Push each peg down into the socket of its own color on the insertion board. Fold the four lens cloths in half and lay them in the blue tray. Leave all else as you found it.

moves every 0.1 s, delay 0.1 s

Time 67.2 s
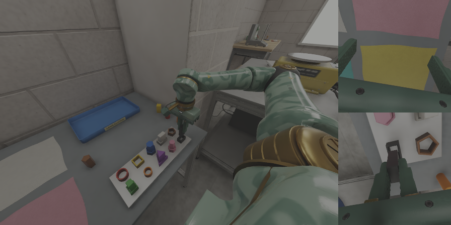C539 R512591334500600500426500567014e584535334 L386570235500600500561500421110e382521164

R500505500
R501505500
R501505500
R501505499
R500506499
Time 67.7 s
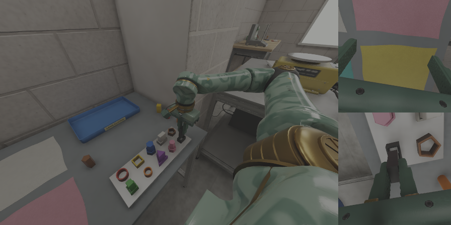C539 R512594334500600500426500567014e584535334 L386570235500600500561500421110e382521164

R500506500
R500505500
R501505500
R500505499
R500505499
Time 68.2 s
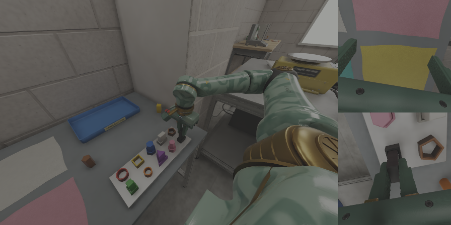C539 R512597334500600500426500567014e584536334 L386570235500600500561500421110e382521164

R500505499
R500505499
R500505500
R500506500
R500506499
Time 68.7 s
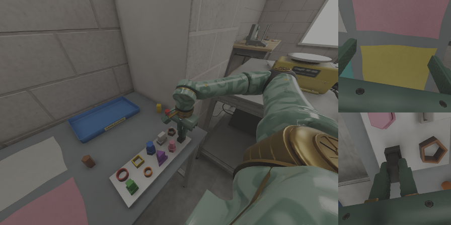C539 R512600334500600500426500567014e583537335 L386570235500600500561500421110e382521164

R500505499
R500505499
hold
R500500500
hold
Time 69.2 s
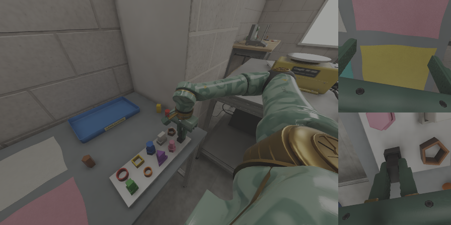C539 R511602334500600501426500567014e583537335 L386570236500600500561500421110e382521164

hold
hold
hold
hold
R500500499500501500517
hold
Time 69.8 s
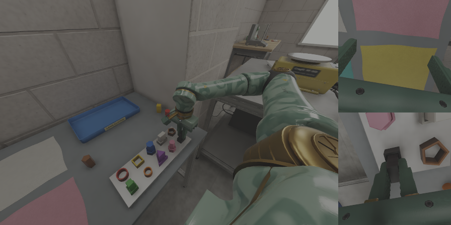C539 R512601334500600500426500568016e583537335 L386570235500600500561500421110e382521164

hold
hold
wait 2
R501491500500500500512
R501482500
R500474501
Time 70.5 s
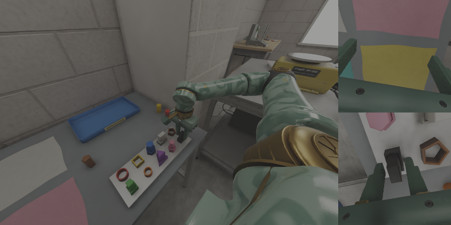C539 R512599334500600500426500568043e584536334 L386570235500600500561500421110e382521164

R500471503
R500474510502500498500
R500480519504499497500
R499489530506499495500
R499497538507500494500
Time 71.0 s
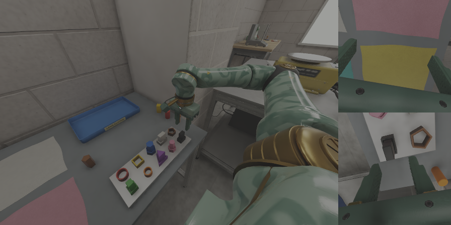C539 R512587338502600503426500567043e583534335 L386570235500600500561500421110e382521164

R500501541507500493500
R500501542508499493500
R500501542508499493500
R500502541508500493500
R500506532507500495500
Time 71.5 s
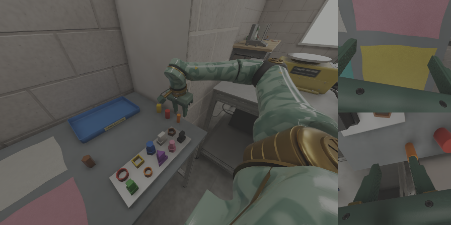C539 R511587362515598516426501567043e573530339 L386570235500600500561500421110e382521164

R500511521505499497500
R501514510e495500502
R500513503
R500507500501500500500
hold
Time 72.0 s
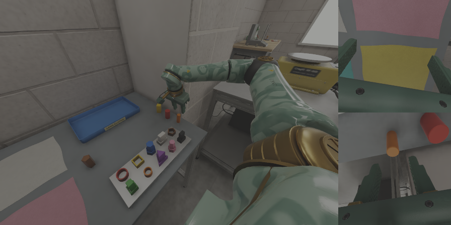C539 R511593369519596521425500566043e571531340 L386570235500600500561500421110e383521164

hold
R500511499
R500523499500501500500
R501528499
R501525499
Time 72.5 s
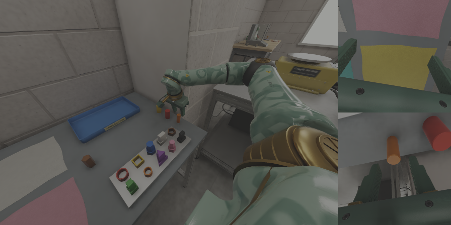C539 R511599369520596521426500567043e570533341 L386570235500600500561500421110e383521164

R501516499
hold
hold
hold
R500499499500500500460
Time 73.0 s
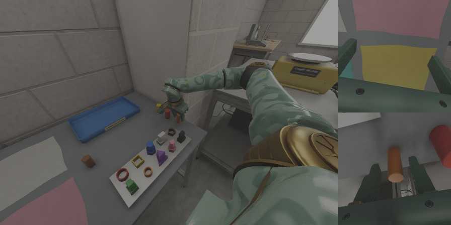C539 R512605369520596522426500567043e569535341 L386570235500600500561500421110e382521164

R500499499500500500460
R500499500500500500460
hold
hold
hold
R500491499
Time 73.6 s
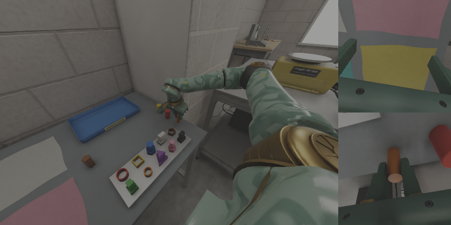C539 R512605369520596521426500567020e569535341 L386570235500600500561500421110e382521164

R500481500
R500471500
R500465499
R499463498
R498464495
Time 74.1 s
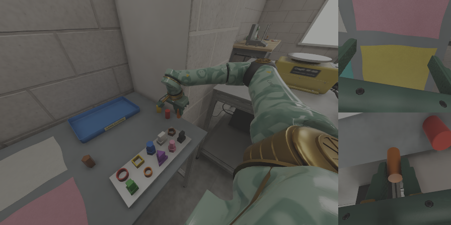C539 R511594369519596522426500567020e571531340 L386570235500600500561500421110e382521164

R495471486
R491480477
R486490469
R483496464
R483499461
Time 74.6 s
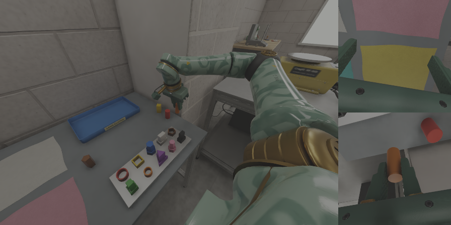C539 R506581358520596522426500567020e567526341 L386570235500600500561500421110e382521164

R483500460
R482500460
R482500460
R482500460
R482500460
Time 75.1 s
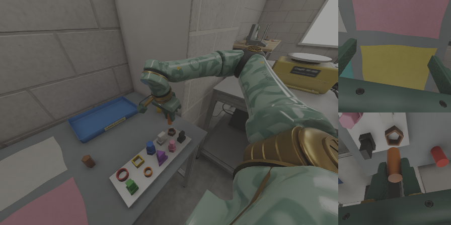C539 R498581339520596522426500567020e557524343 L386570235500600500561500421110e382521164

R482500460
R482500460
R482500459
R482500460
R482501460
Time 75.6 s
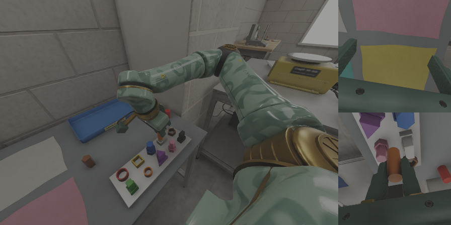C539 R487581316520596522426500567020e534523344 L386570235500600500561500421110e382521164

R482501460
R484503462
R486507468500500500500
R490516479
R495522489
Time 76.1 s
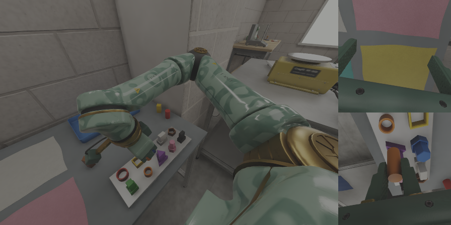C539 R479582299520595522426500567020e517525340 L386570235500600500561500421110e383521164

R499521497
R500516499
R500509499
hold
hold
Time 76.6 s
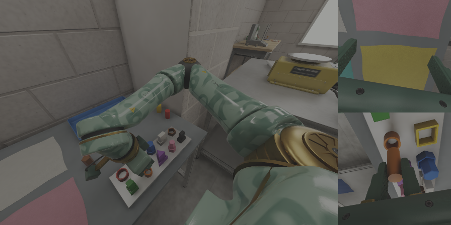C539 R478591296520596522426500567020e513531340 L386570235500600500561500421110e383521164

hold
R501500500
R501502500
R501504500
R500505499
R500506499499500501500
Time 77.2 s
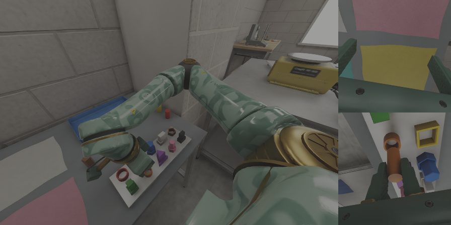C539 R478593297520596522426500567020e513532340 L386570235500600500561500421110e383521164

R501506499
R502505500
R501505500
R500505500
R500505499
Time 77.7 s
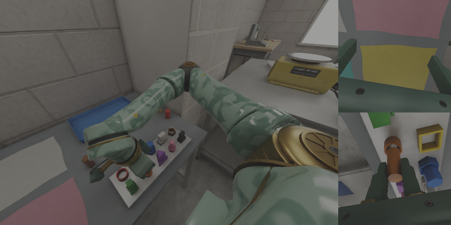C539 R478596296519596521426500567020e513534340 L386570235500600500561500421110e383521164

R500506499
R501506500
R501505500
R500505500
R500505499
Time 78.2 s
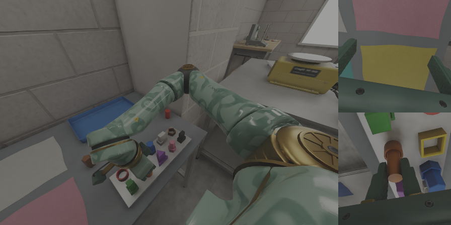C539 R478599296519596521426500567020e513536340 L386570235500600500561500421110e383521164

R500505499
R501505500
R501505500
R500504500
R500505499
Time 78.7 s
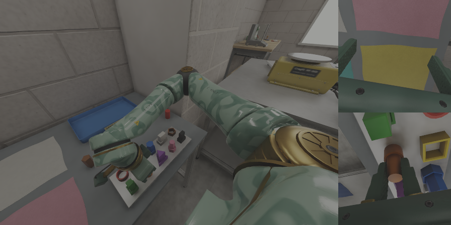C539 R478602296519596521426500567020e513538340 L386570235500600500561500421110e382521164

hold
R500500500
hold
hold
hold
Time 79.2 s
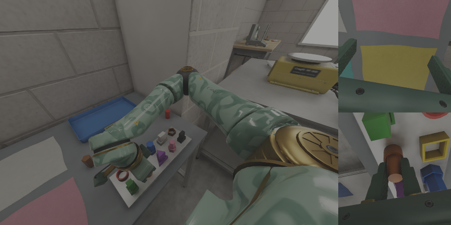C539 R478601296519596521426500567020e513538340 L386570235500600500561500421110e383521164

hold
hold
R501500499500501500517
hold
hold
hold
R500499500
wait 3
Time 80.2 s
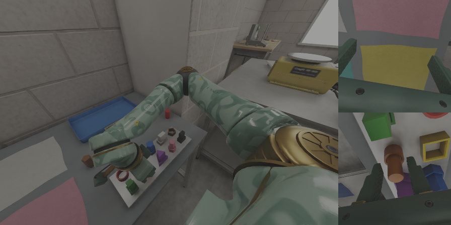C539 R478601296519596521426500568037e513538340 L386570235500600500561500421110e383521164

R500490500500500500513
R500480500
R499472500
R496469500499499500500
R486474502498498501500
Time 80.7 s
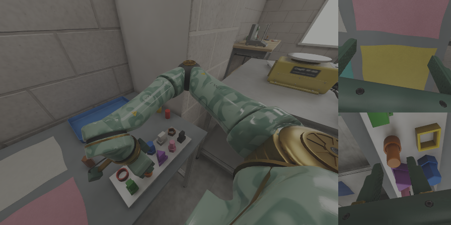C539 R477591296519596521426500567037e514531340 L386570235500600500561500421110e382521164

R475482504497498502500
R464492505496497503500
R457498506496497503500
R454501507495496504500
R454501507495496505500
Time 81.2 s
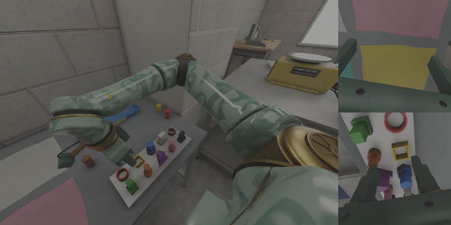C539 R458586299514598514422501563050e507528337 L386570235500600500561500421110e383521164

R454501507495496505500
R454502507495496505500
R454502507495496505500e479509488
R454502507495496505500e478509486
R454501507496496505500e476508483
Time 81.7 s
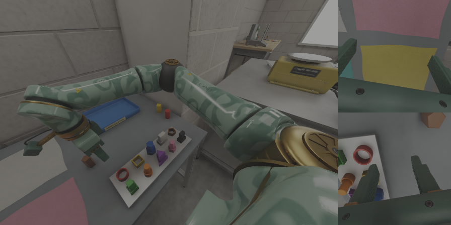C539 R434587303506600505418502557050e497531330 L386570235500600500561500421110e383521164

R456502506496496505500
R464506505496497504500
R475510504498498503500
R487513502499499502500
R496514500
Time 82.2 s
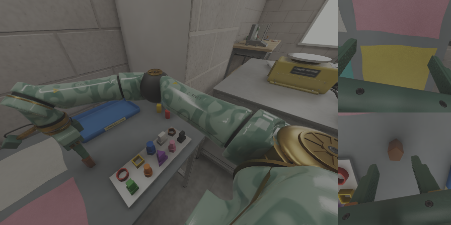C539 R418591306501600500415501553050e488535323 L386570235500600500561500421110e383521164

R500509500
hold
R500500500
hold
R501501499
R501511499
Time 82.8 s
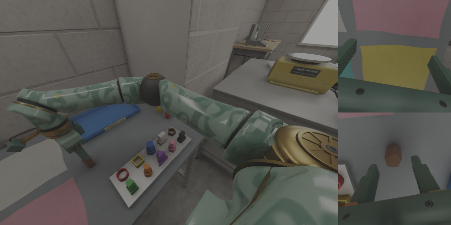C539 R417593306500600500415500553050e488537323 L386570235500600500561500421110e383521164

R501521500
R501527500
R502525499
R502516499500501501500
hold
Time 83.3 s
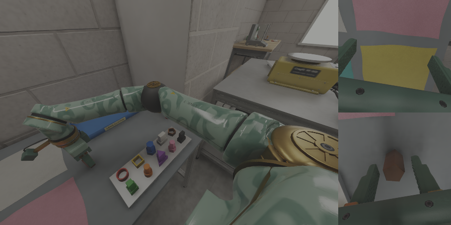C539 R418604306500600500416500554050e488543323 L386570235500600500561500421110e383521164

hold
hold
R500499499501500500460
R500499499501500500460
R501499500500500500460
R501500500500500500473
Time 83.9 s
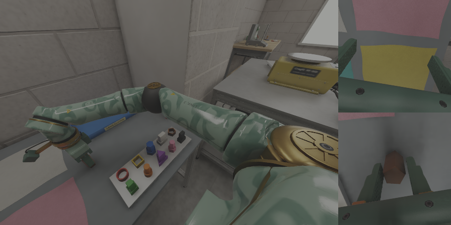C539 R418605306500600501416499554027e488544323 L386570235500600500561500421110e383521164

hold
hold
hold
hold
R500490500
R500480500
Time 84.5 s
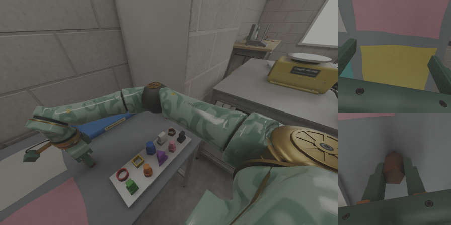C539 R418605306500600501416499554027e488544323 L386570235500600500561500421110e383521164

R501471500
R501465500
R503462501
R506463502
R514471506
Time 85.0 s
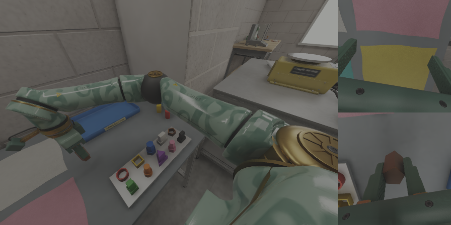C539 R418590306499600501416499554027e489534324 L386570235500600500561500421110e383521164

R523481511500501499500
R532490515499502499500e528498522
R537496517499503500500
R540500518
R541500519500502499500
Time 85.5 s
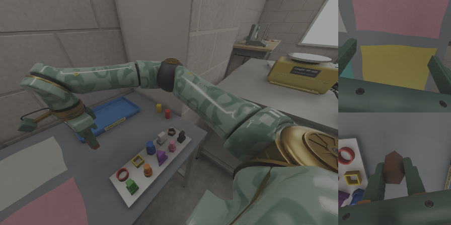C539 R433581313499600500418499557027e505530335 L386570235500600500561500421110e383521164

R541500519500503499500
R541500519500503499500
R540500519500502499500
R540500519500502499500
R540500518500502499500
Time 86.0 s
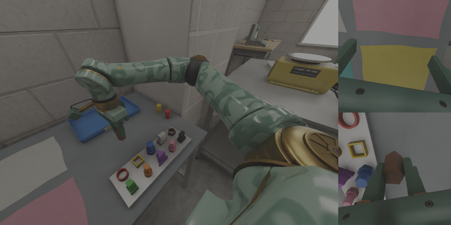C539 R454581323499600500420499560027e526530344 L386570235500600500561500421110e382521164

R540500519500503499500
R540500519
R541500519500502500500
R541499518500503500500
R540499518
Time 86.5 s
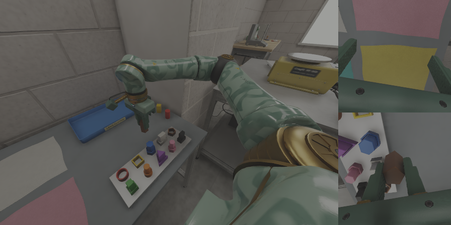C539 R475581333499600500422499563027e549530345 L386570235500600500561500421110e383521164

R540500519500502499500
R539501519500502499500
R537503517500503499500
R533507515
R522514510
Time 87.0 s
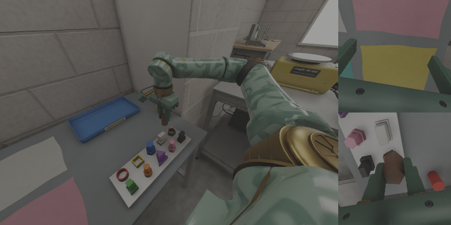C539 R494582342500600500425500566027e566532342 L386570235500600500561500421110e382521164

R510521504500501500500
R503521501
R501516500
R501508500
hold
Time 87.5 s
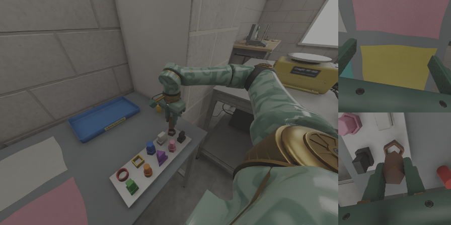C539 R500591344500600500426500567027e572536340 L386570235500600500561500421110e383521164

hold
hold
R500500500
R500502499
R500504499
R500505499
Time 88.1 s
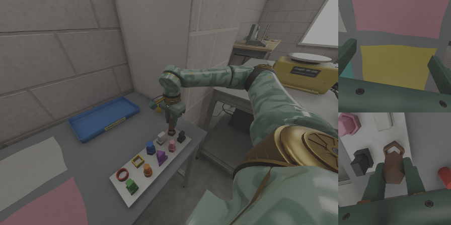C539 R500592344500600500426500567027e572536340 L386570235500600500561500421110e382521164

R500505499501500500500
R500505500
R500505500
R500505500
R501505499
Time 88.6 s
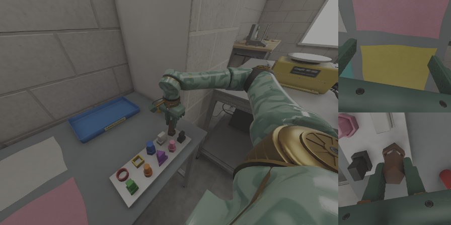C539 R500596344500600501426499567027e572537340 L386570235500600500561500421110e382521164

R501506499
R500506499
R500505500
R500505500
R500505500500500501500
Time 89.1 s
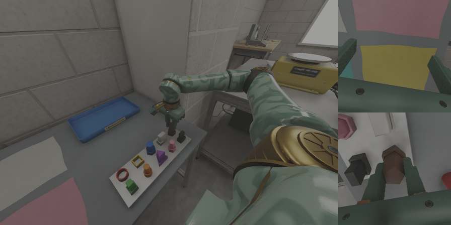C539 R500599344500600501426499567027e572538340 L386570235500600500561500421110e382521164

R500505499
R500505499
R500505500
R500505500
R500505500
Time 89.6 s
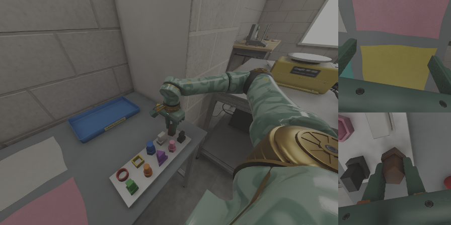C539 R500602344499600501426499567027e572539340 L386570236500600500561500421110e382521164

R500505499
hold
R500500500
hold
hold
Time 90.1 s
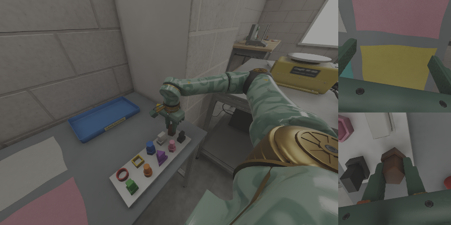C539 R500602344499600501426499567027e572539340 L386570235500600500561499421110e382521164

hold
hold
hold
R500500500500500500517
hold
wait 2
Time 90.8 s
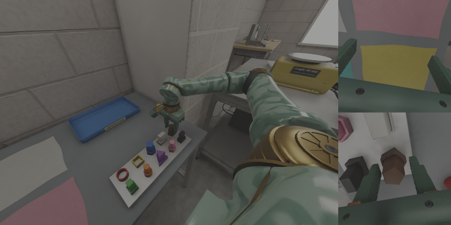C539 R500602344499600501426499567044e572539340 L386570235500600500561500421110e382521164

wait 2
R500491499500500500508
R500482499
R500474500
R500471503
R499473510502500498500
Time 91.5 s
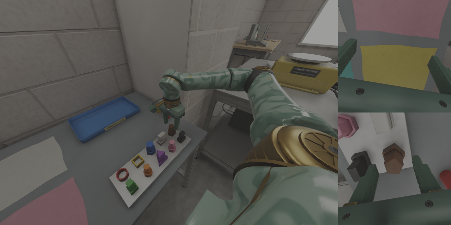C539 R499594345499600501426499567052e572538340 L386570235500600500561500421110e382521164

R498480518503500497500
R497489528504500496500
R496496536506500494500
R496500540507500493500
R495501541507499494500
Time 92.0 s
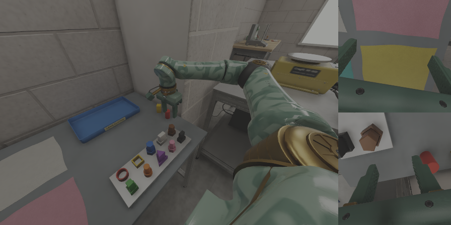C539 R498587360508599509426500567052e565533343 L386570235500600500561500421110e382521164

R495501542507499494500
R496502540507500494500
R497506530506500495500
R498511520504500497500
R499513510
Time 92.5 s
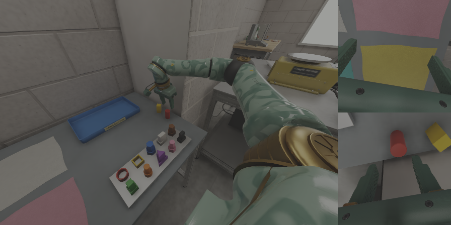C539 R496589378517597518426501567052e555532345 L386570235500600500561500421110e383521164

R500513503
R500508500
hold
hold
R501511499501500500500
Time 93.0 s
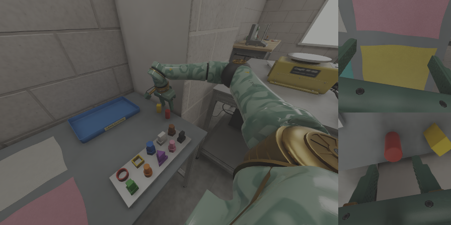C539 R496593379517597518426500567052e555534345 L386570235500600500561500421110e382521164

R501522499
R502528500
R501525500501499500500
R501515499
R500505499
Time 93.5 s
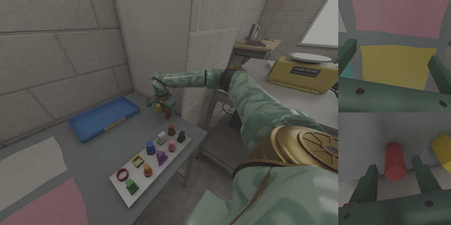C539 R496605379518596520425500567052e554539345 L386570235500600500561500421110e382521164

hold
hold
R500499500500500501460
R501499500500500500460
R501499500500500500460
R500499500500500500490
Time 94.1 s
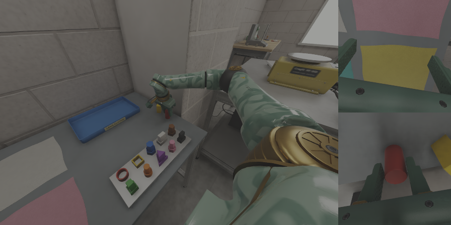C539 R496605379517596520425499567029e554539345 L386570235500600500561500421110e382521164

R500499500500500500490
R500499499500500500490
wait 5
R501490500
R501480500
R500470500
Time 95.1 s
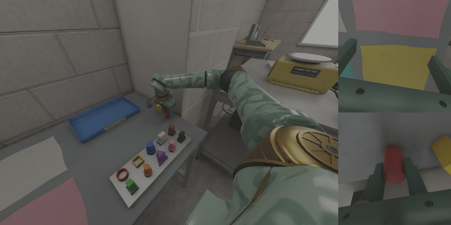C539 R496603379517596520425499567029e555538345 L386570235500600500561500421110e382521164

R500464499
R499462497
R497464493
R493472484
R488481475
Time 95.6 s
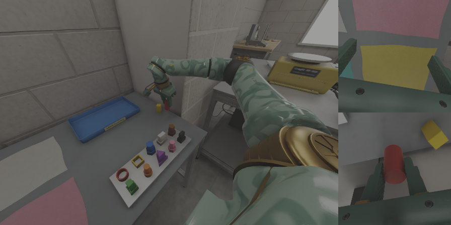C539 R495584377517596520425499567029e555529344 L386570235500600500561500421110e382521164

R484491467
R482497462
R481500459
R481500459
R481499459
